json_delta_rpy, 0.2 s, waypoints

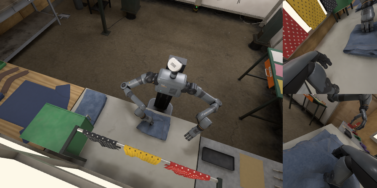R 439 -107 850, 1 5 -100, 0 100 5, 36, tips 17 24 122, 26 76 124, 6 78 124, -16 81 121. L 491 295 982, -1 -1 -100, -82 57 0, 62, tips 17 -7 123, 27 -86 124, 6 -86 124, -16 -86 121. Base. Camera 983 -88 2290, -50 -12 -86, -30 95 5

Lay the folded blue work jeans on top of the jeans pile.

{"right": {"position": {"x": -0.2, "y": 0.9, "z": -4.1}, "rotation": {"roll": -0.4, "pitch": 0.3, "yaw": 0.0}, "grip": 0.61, "thumb": {"thumb_x": 0.0, "thumb_y": -17.3, "thumb_z": 1.4}, "index": {"index_x": 0.5, "index_y": 6.0, "index_z": 0.5}, "middle": {"middle_x": 0.0, "middle_y": 3.5, "middle_z": 1.0}, "ring": {"ring_x": -0.1, "ring_y": -2.2, "ring_z": -0.1}}, "left": {"position": {"x": 0.6, "y": -0.2, "z": -0.2}, "thumb": {"thumb_x": 0.1, "thumb_y": -0.6, "thumb_z": 0.0}, "index": {"index_x": 0.0, "index_y": 0.5, "index_z": -0.1}, "middle": {"middle_x": 0.0, "middle_y": 0.6, "middle_z": 0.0}, "ring": {"ring_x": 0.1, "ring_y": 0.5, "ring_z": -0.3}}}
